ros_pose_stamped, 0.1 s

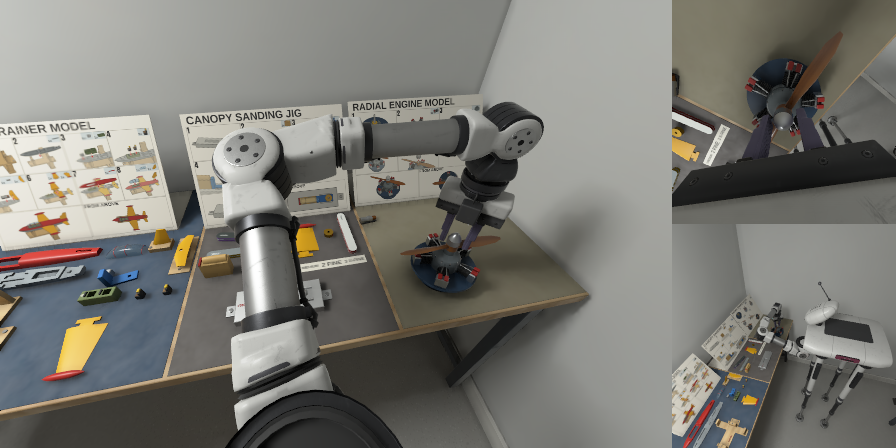R 553 -327 125, 1 0 -100, -70 -72 -1, 35. Base. Head -11 43. Camera 251 -16 497, 72 -15 -68, -20 -98 0
pose: {position: {x: 0.5533, y: -0.3272, z: 0.1245}, orientation: {x: -0.926, y: 0.376, z: -0.004, w: 0.003}}
gripper: {position: 0.0345}
base: {forward: 0.0000, left: 0.0000, turn_left: 0.000}
head: {pan: -0.200, tilt: 0.749}

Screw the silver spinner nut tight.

pose: {position: {x: 0.5531, y: -0.3282, z: 0.1245}, orientation: {x: -0.972, y: 0.235, z: -0.003, w: 0.004}}
gripper: {position: 0.0000}
base: {forward: -0.0001, left: 0.0000, turn_left: 0.000}
